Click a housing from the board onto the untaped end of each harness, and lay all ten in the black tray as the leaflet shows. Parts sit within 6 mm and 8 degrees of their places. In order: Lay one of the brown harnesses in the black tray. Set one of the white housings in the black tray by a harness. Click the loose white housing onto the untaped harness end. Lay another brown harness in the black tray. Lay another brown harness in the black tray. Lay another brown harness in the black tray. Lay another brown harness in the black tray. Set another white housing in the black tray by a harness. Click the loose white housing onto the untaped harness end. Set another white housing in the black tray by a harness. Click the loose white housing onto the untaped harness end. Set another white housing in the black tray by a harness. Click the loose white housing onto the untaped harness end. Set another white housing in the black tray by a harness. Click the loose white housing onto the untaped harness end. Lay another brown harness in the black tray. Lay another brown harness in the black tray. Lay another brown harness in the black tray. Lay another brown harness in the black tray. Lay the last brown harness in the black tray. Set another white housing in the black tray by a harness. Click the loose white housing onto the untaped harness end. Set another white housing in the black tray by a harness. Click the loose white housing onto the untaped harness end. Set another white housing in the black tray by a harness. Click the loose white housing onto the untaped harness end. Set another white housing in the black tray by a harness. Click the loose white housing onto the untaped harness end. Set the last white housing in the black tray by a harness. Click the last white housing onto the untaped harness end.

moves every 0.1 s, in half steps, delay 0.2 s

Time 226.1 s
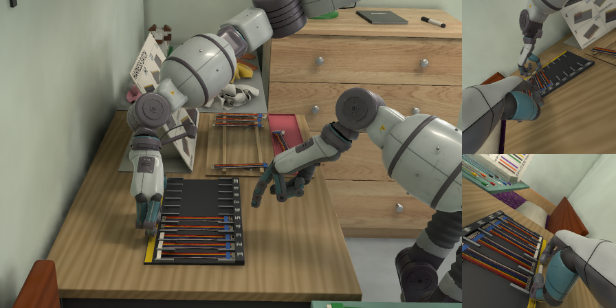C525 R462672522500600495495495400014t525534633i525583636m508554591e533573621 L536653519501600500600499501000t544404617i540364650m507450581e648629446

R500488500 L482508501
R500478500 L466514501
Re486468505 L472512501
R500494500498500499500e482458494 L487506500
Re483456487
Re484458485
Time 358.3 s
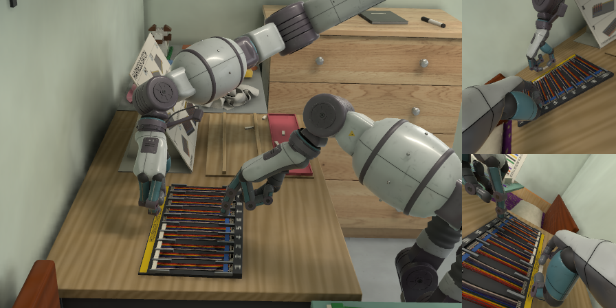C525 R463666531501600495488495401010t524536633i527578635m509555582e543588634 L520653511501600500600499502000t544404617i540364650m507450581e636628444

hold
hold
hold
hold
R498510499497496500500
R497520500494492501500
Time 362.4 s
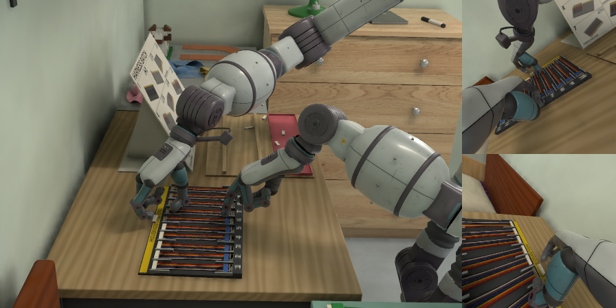C525 R466669532499600497417497445026t524526633i525590635m509554593e555601642 L520663526501600500600499498000t544404617i540364650m507450581e635633454

R507502501504552498500
R503500502503536500500
R504502501503520500500
R502502501503510500500
R500500500503506500500
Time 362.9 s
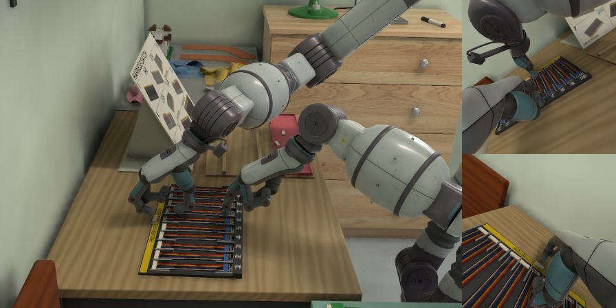C525 R467668532500600498400499491026t524526633i525590635m509554593e560609632 L520663526501600500600499498000t544404617i540364650m507450581e635633454

hold
hold
hold
hold
hold
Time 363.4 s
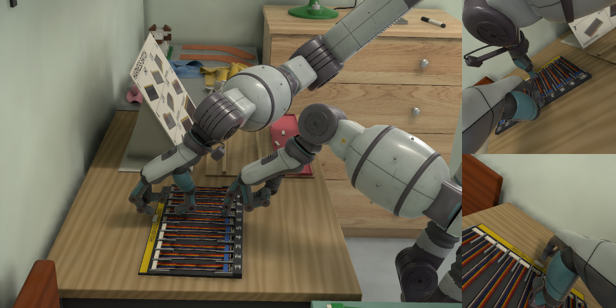C525 R467669532500600500400500497026t524526633i525590635m509554593e560610630 L520663526501600500600499498000t544404617i540364650m507450581e635633454

R494504501501498493500 L500516500
R492508501500498487500 L502530501
R492512501501498486500 L504538501
R497516500501498488500 L508536499
R498510499 L514538495
L515542497
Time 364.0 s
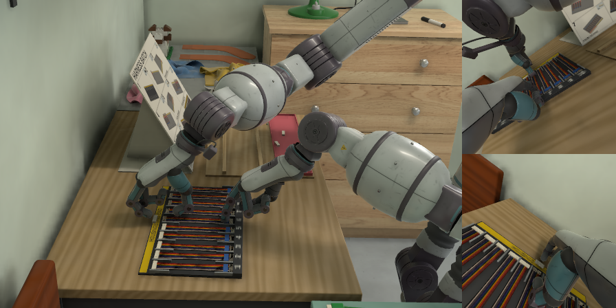C525 R466670533508600501400508495026t524526633i525590635m509554593e558609628 L520668526500600500600500498000t544404617i540362649m507450581e637633455

R497502500 L511538496498500493500i500506503
Li499511505
Li500513506
Li499515507
L501526498i499516507
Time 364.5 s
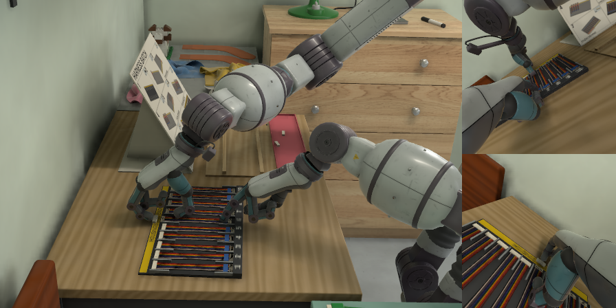C525 R467672533509600501401509495026t524526633i525590635m509554593e558608627 L522670526493600502600507498000t544404617i541353645m507450581e643633454

Li499518507
R494498501 Li499518507
R493498499 Li499520508
Li498522508
R496500499 Li498523508
Li498521507
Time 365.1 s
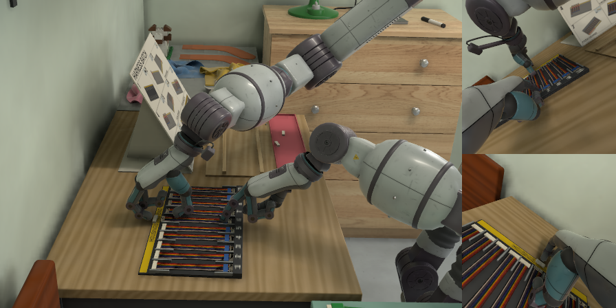C525 R466671533509600501401509495026t524526633i525590635m509554593e558608627 L522670526493600502600507498000t544404617i541355646m507450581e644633454

Li498522507
R500500500 Li498523507
R507500498
R515500497 Li498523508
R517502498 Li498524508
R517502498500498503500e506504515 Li498525508
R516504499501498506500e507506518 Li497526509
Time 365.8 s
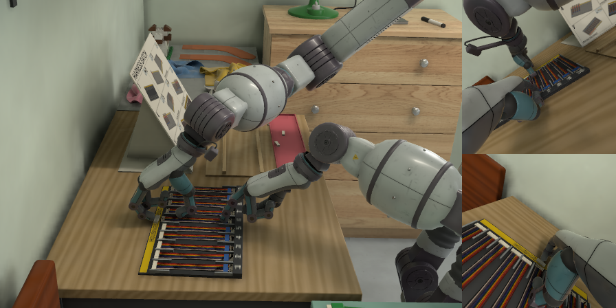C525 R469671532509600501401509495026t524526633i525590635m509554593e559609627 L522670526492600502600508498000t544404617i541357646m507450581e643633454

R516506499498500509500e512510517 Li497527509e473500499
R516508499499500512500 Li497529509
R514508498500500510500 Li497531509
R508508499501500506500 Li496530508
R503508500i501495499 Li496529507
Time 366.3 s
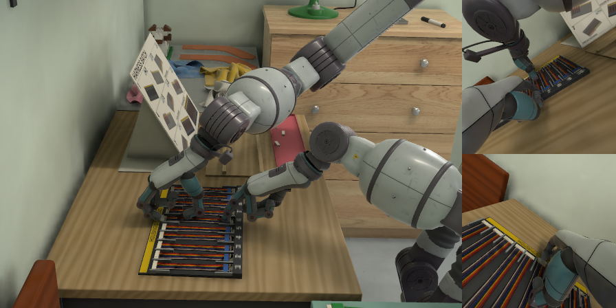C525 R472672532501600500400501494028t524526633i524594636m509554593e562611631 L522670526492600502600508498000t544404617i541362649m507450581e643633453

hold
Ri501494498
R500508500i501493498
R508508499t500500501
R514508498i501492498
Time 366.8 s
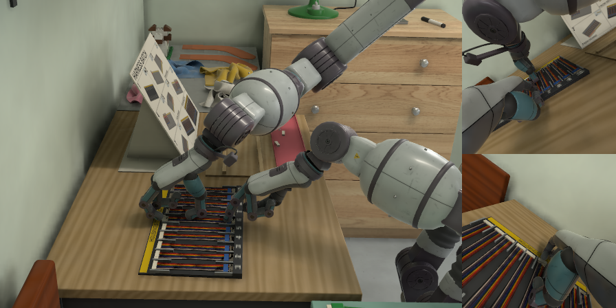C525 R473672532500600500400500494028t524526633i524593636m509554593e563612632 L522669526491600502600509498000t544404617i540365650m507450581e643633453

R520510498
R521510496t501499502i502489498
R524510496i502487497 Li497525505
R526512495t500498501i502484496
R528514494t500498501i502482496
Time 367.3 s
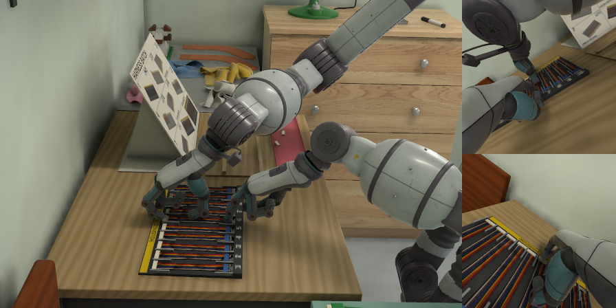C525 R475672532499600500400499495029t524527633i524598636m509554593e564613632 L521669526491600503600509498000t544404617i540365650m507450581e643633453

R526514492i503480495 Li497524505
Ri503477494
Rt500498500i504474493 Li497523505
Ri505472492
R515516494t500498501i502484498 Li498522505
R509516495t500502500i502486498m500500497
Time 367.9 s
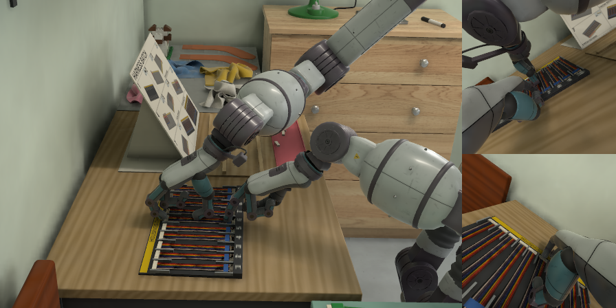C525 R477671532498600500400498495032t524526634i523602637m509554593e565614633 L521669526491600503600509498000t544404617i540366650m507450581e644633453

R505516494t500505500i502484498m500499496
R502516494t500506499i502483497m500499496 Li497522506
R501514496i502483498m500500496
R501514496501498493500i502485498m500500496
R501512496500498490500t500493500i501493498m500501505
R499510494500500487500i501494498
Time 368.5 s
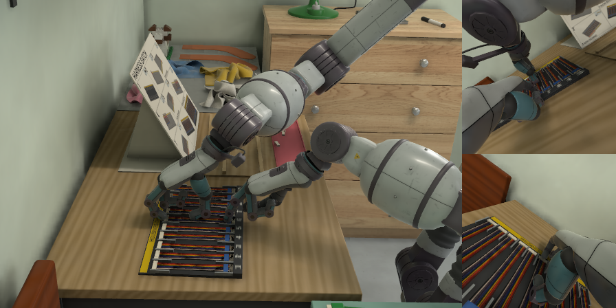C525 R476672532498600500400498495025t524531633i523599636m509554588e565614633 L522669526491600503600509498000t544404617i540364650m507450581e643633453

R491506495501500486500i501493498
R472502496502498484500i501492499e470478479 Li498522505
R467500497501498486500i501493499e470474479
R477500497
Ri500502500
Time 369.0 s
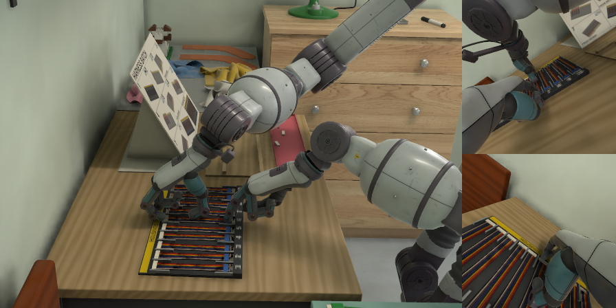C525 R474672532507600500400507495029t524524633i525592634m509555593e561611630 L522669526491600502600509498000t544404617i540364650m507450581e643633453

Ri500503501
Li497521505
R497504500
R497506500
R499510502 Li497521506
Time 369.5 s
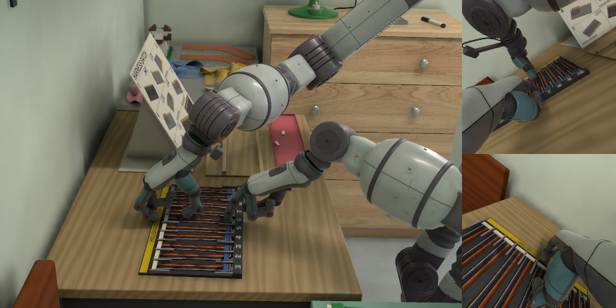C525 R471671531510599500401510494029t524524633i525592635m509555593e559609628 L522669526492600502600508498000t544404617i541365650m507450581e643633453

R499512502
Li496520506
R498506499
Ri499501500
hold
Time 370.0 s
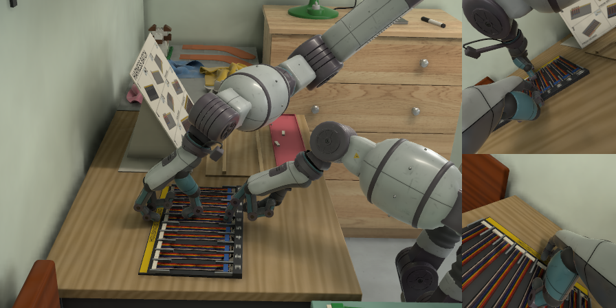C525 R471672532510599500401510494029t524524633i525592635m509555593e559609628 L522669526492600502600508498000t544404617i540364650m507450581e643633453

R496498499500500500500
R490480500499500507500 Li497520505
R489460507500504510500t500503500i500497500 L502528497
R501448518501508506500t500505500i501495500 L495512496
R521454539500518503500t500504500 L491494498
R540476566502530501500t500504500i501495500e526512551 L493474499
R555498589502538501500i500495500e542522560 L504460501i498514503
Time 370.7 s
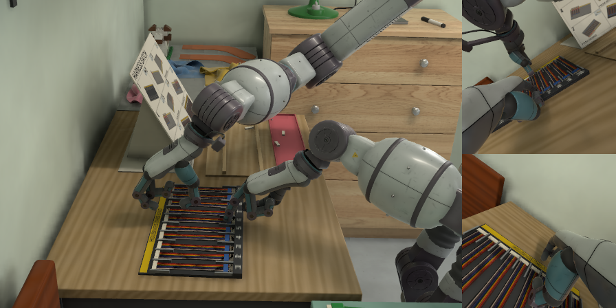C525 R470664533505600500400505497025t524526633i525590635m509555593e559609631 L521669526493600502600507498000t544404617i540366651m507450581e642633453

R560502595502542501500t500503500e549524558 L518450509i500505500
R563504595502542501500e554524552 L541452519i502488497
R562506593503542500500t500499500i500499500e554522547 L565462530498502496500i503482496
R562506593503544500500t500504498i501494498m500499498e552522543 L571474532
R562508593504544498500t500501500i500500501m500499500e551520542 L558486527i501491497
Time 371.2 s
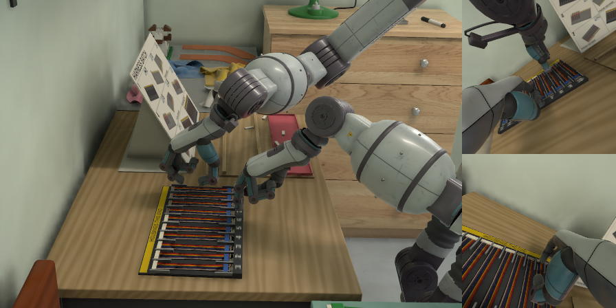C525 R483660554502600498404503529017t525531633i526584635m509555593e570614646 L524658528499600500600501498000t544404617i538381654m507450581e637633454

R560508595504544498500t500502500i500499500e552518540 L538494517
R559506594504542498500t499499501i499503501e553516539 L519496508
R560508595506542499500e553514539 L511500506
R562508593506542499500e555514537
R555506583504538498500i500501500e547510531 L503502502
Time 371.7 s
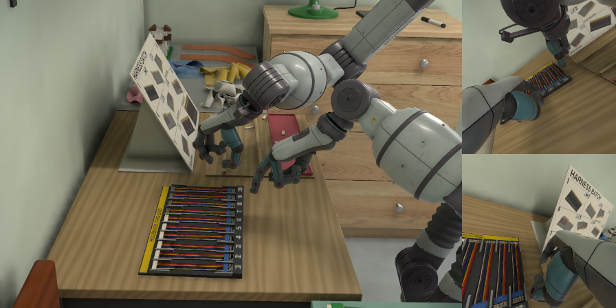C525 R498660579500600498422501563014t524533633i526582635m509554593e584619658 L536653533500600500600500497000t544404617i540364650m507450581e643634455

R539504558504528498500
R525506537504518498500
R518506529503514500500
R518504529501514498500
R518502522501512498500e483468535
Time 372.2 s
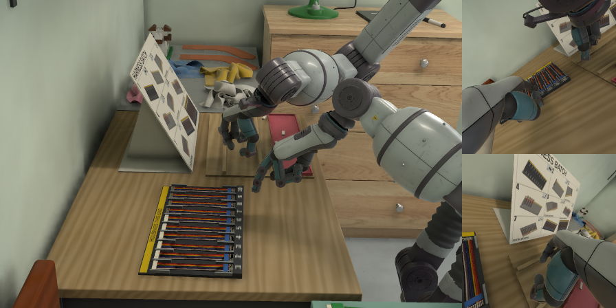C525 R509660597499600500443500582016t524533633i526584635m509554593e595621665 L537653534500600500600500497000t544404617i540364650m507450581e643634456

R520502526501512498500e434416572
R525502542503518500500e415380593
R533506556502524497500e433386582
R535500560500526497500e455406564
R544500567500530497500e475416559
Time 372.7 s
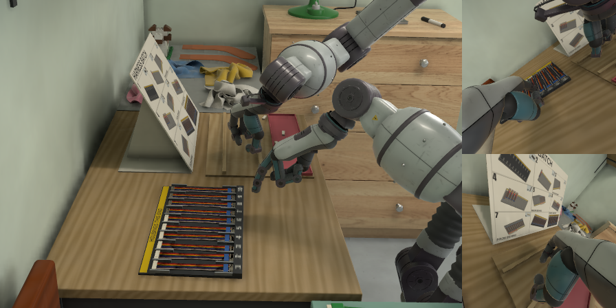C525 R514661604498600502454498589016t524533633i526584635m509554593e586607678 L537653533500600500600500497000t544404617i540364650m507450581e643634456

R553502582501536496500e489422560
R556498591502542497500e503426561
R560502595502544497500e519440558
R559500597502544497500e533452556
R558500595502544497500e545462553
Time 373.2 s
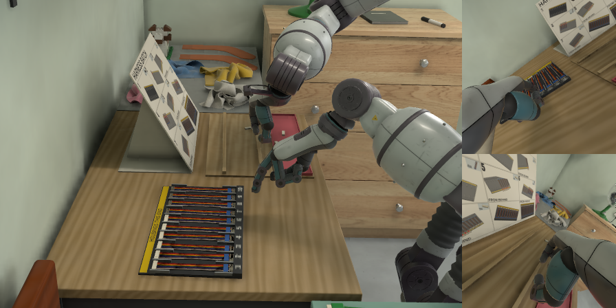C525 R526660623498600503481497598016t524533633i526584635m509554593e581586695 L537653533500600500600500497000t544404617i540364650m507450581e643634456

R558502591502542497500e553470549
R555504589502540497500e555474543
R543512569502530497500e544484532
R523522538502518497500e523496513
R509524515
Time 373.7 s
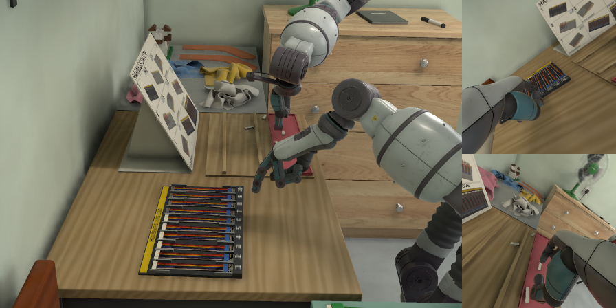C525 R541661647500600504519496598016t524533633i526584635m509554593e593576708 L537653533500600500600500497000t544404617i540364650m507450581e643634456

R502516504
R502510501500502500500
R502506501
hold
hold
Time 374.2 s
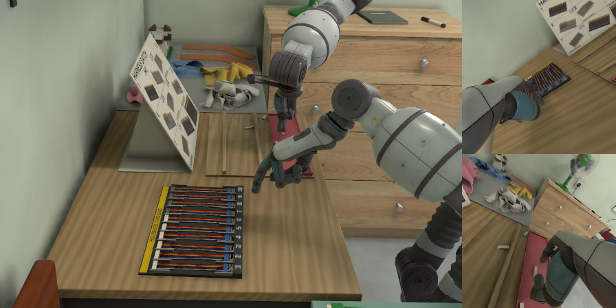C525 R544665653502600505527495596016t524533633i526584635m509554593e596576710 L537653533501600500600499497000t544404617i540364650m507450581e643634456

hold
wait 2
R503498500
R504496501
hold
hold
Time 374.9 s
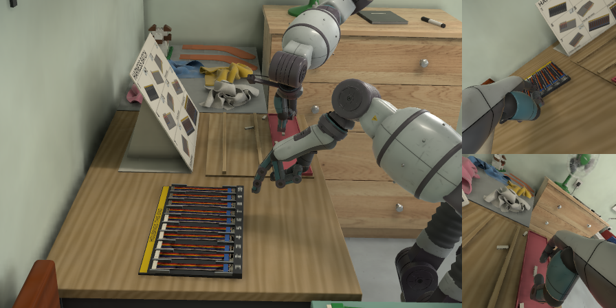C525 R544665653502600505527495596016t524533633i526584635m509554593e597576710 L537653533501600500600499497000t544404617i540364650m507450581e643634456

hold
R499510504500490500500
R498520509500484500500
R500526510500486500500
R501526506
R502518501500498500500
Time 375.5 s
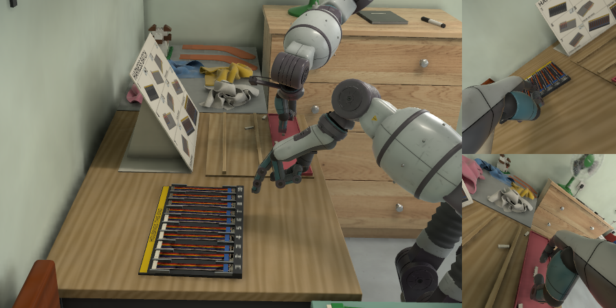C525 R544667654502600505522495597016t524533633i526584635m509554593e597575711 L537653533501600500600499497000t544404617i540364650m507450581e643634456

R498510499
hold
hold
Rt500501500i500499500
Rt500505500i500495500
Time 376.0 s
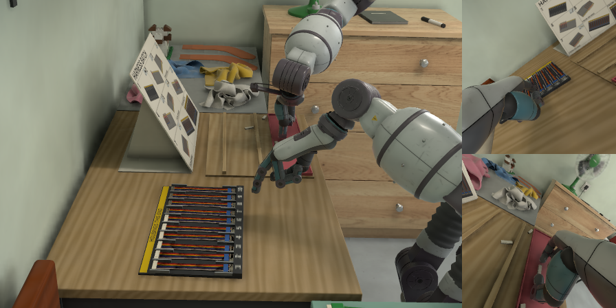C525 R544671655502600505519495598016t524533633i526584635m509554593e598576710 L537653533501600500600499497000t544404617i540364650m507450581e643634456

hold
Ri500495500
Ri500495500
Rt500497500i500499500
Rt500499499i500499499m500500498
Rt501501499i500499499m500499496
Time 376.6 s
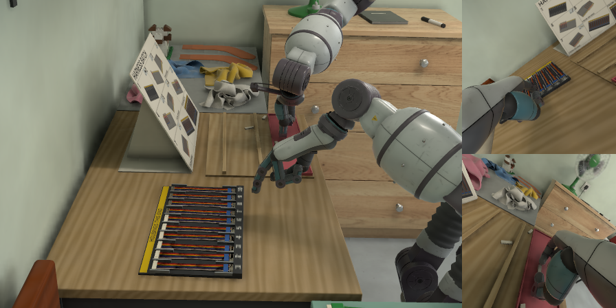C525 R544671655501600505519495598009t524537633i526577635m509554593e598576710 L537653533501600500600499497000t544404617i540364650m507450581e643634456

Rt501503499i501497499
Rm500500496
Rt500502500i500498500m500500496
Rt500502500i500498500m500500496
Rt500502501i500499501m500501506
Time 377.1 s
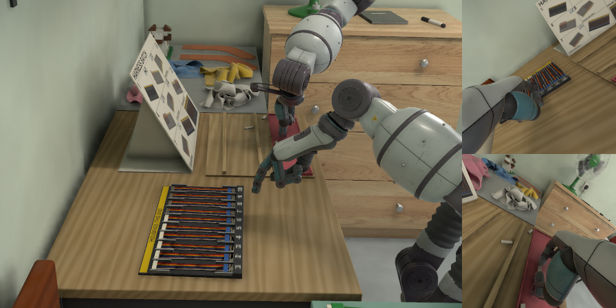C525 R544671655502600505519495598006t524538632i527575634m509553588e598576710 L537653533501600500600499497000t544404617i540364650m507450581e643634456

Rt500504501i500497501
Rt500504501i500496501
Rt500499500i499505501
Rt500493500i499512500
Rt500490500i498516500
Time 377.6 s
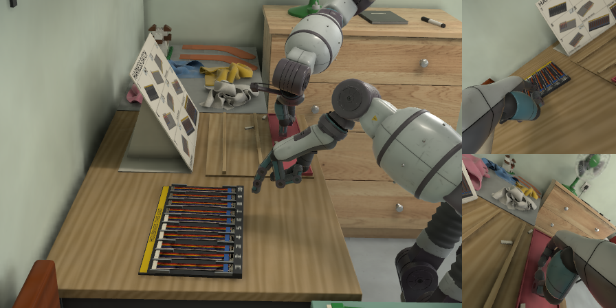C525 R544671655501600505519495598000t524542634i527571635m509554593e598576710 L537653533501600500600499497000t544404617i540364650m507450581e643634456

Rt500494500i499513500
Ri499508500
Ri499504500
Ri500499500
Ri501495500
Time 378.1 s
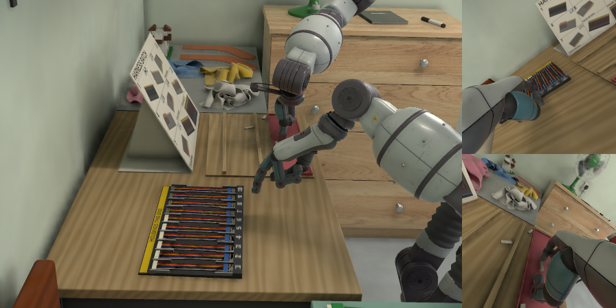C525 R544671655502600505519495598018t524533633i525589635m509554593e598576710 L537653533501600500600499497000t544404617i540364650m507450581e643634456

Ri501494500
hold
hold
hold
R500498500
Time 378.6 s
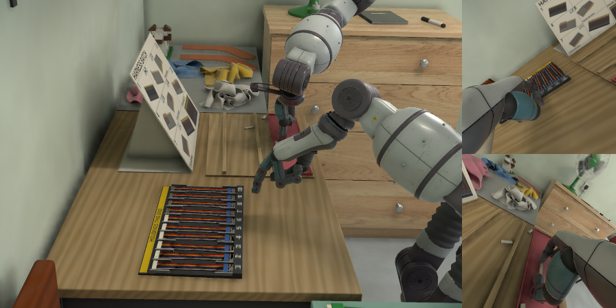C525 R544671655502600505519495598016t524533633i526584635m509554593e598576710 L537653533501600500600499497000t544404617i540364650m507450581e643634456

R501486498
R502474497
R506470495
R511476493
R508486493
R505492496
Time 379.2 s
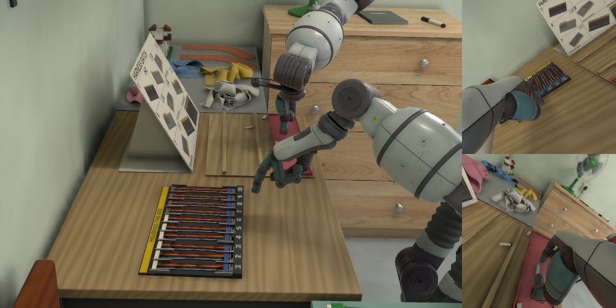C525 R545666654501600505519495598015t524533633i526584635m509554593e598575711 L537653533501600500600499497000t544404617i540364650m507450581e643634456

Re494494501
R501498498
hold
hold
hold
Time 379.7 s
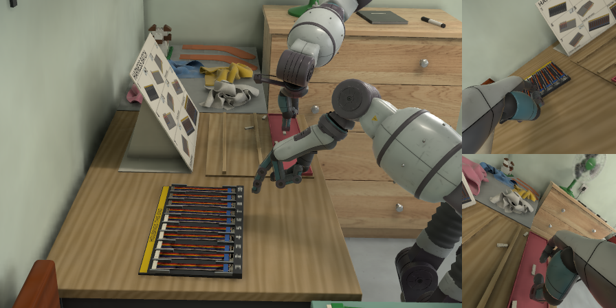C525 R546664653501600505519495598015t524533633i526583635m509554593e598574711 L537653533501600500600499497000t544404617i540364650m507450581e643634456

R498484499500490500500
R498470496500478500500
R495474494500458500500
R496490489500438500500
R494500488499426502500e520464523
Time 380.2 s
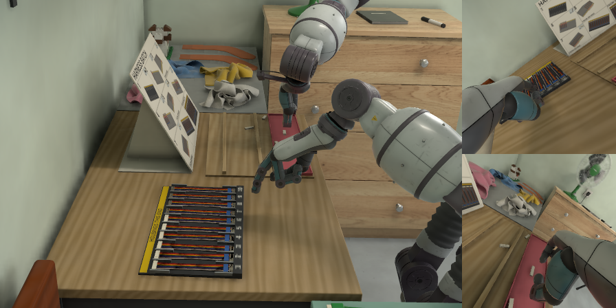C525 R546660652501600505508495600015t524533633i526584635m509554593e598572712 L537653533501600500600499497000t544404617i540364650m507450581e643634456

R493500487497422500500e526458528
R491500488497422500500e535456530
R493500487499422502500e544454532
R493500487498422503500e551450532
R494500488496422502500e555446533
